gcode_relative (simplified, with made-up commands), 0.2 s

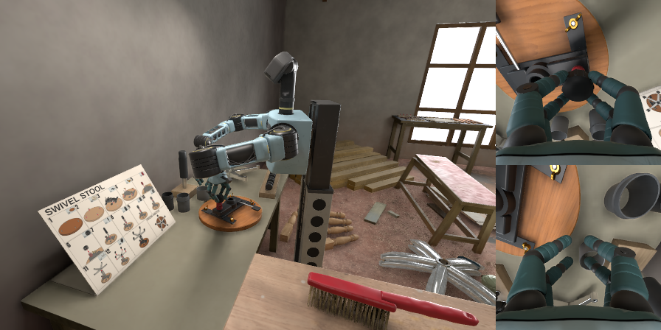R 452 -119 140, 0 0 -100, 100 -5 0, 16, tips 19 -17 131, 19 16 131, -19 17 131, -19 -16 131. L 344 35 133, 0 0 -100, 68 73 0, 26, tips 18 21 130, 19 -21 131, -19 -19 131, -19 18 131. Base. Camera 139 1064 670, 6 -94 -34, -100 -7 2

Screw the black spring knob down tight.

T1 G91 G1 X0.0 Y0.0 Z0.0 A0.0 B0.0 C0.0 S16.3
T2 G91 G1 X-0.1 Y-0.3 Z-0.2 A0.0 B0.0 C0.0 S7.3
T2 M100 (thumb) 0.6 -10.2 -5.2
T2 M100 (index) 0.0 14.5 -10.0
T2 M100 (middle) 0.0 14.2 -9.9
T2 M100 (ring) 0.0 -15.9 -11.0
